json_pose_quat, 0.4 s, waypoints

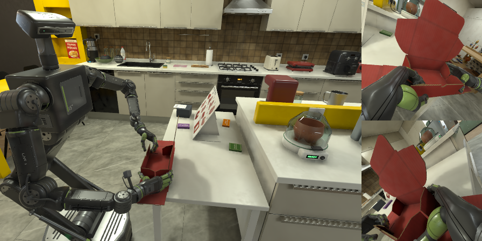R 476 -96 779, -9 97 -21, 99 10 3, 96, tips 15 -27 114, 21 122 113, 4 121 117, -12 121 112, -25 116 93. L 399 70 791, 2 -85 -52, -100 -3 1, 21, tips 15 -36 123, 21 -72 125, 4 -72 125, -13 -70 122, -27 -74 110. Base. Camera 630 -802 1394, -5 90 -43, 100 7 2
{"right": {"position": [0.476, -0.096, 0.779], "rotation": [0.455, -0.516, -0.584, -0.431], "gripper": 0.096, "thumb": [0.015, -0.027, 0.114], "index": [0.021, 0.122, 0.113], "middle": [0.004, 0.121, 0.117], "ring": [-0.012, 0.121, 0.112], "little": [-0.025, 0.116, 0.093]}, "left": {"position": [0.399, 0.070, 0.791], "rotation": [0.345, 0.627, -0.606, 0.347], "gripper": 0.021, "thumb": [0.015, -0.036, 0.123], "index": [0.021, -0.072, 0.125], "middle": [0.004, -0.072, 0.125], "ring": [-0.013, -0.070, 0.122], "little": [-0.027, -0.074, 0.110]}, "base": [0.000, 0.000, 0.000]}

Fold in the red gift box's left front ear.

{"right": {"position": [0.470, -0.091, 0.762], "rotation": [0.489, -0.520, -0.555, -0.427], "thumb": [0.016, -0.013, 0.121], "index": [0.021, 0.117, 0.115], "middle": [0.004, 0.114, 0.119], "ring": [-0.012, 0.120, 0.113], "little": [-0.028, 0.115, 0.094]}, "left": {"position": [0.407, 0.077, 0.790], "rotation": [0.345, 0.628, -0.606, 0.347], "gripper": 0.046, "thumb": [0.015, -0.016, 0.125], "index": [0.021, -0.078, 0.126], "middle": [0.004, -0.077, 0.126], "ring": [-0.013, -0.077, 0.122], "little": [-0.027, -0.079, 0.110]}}
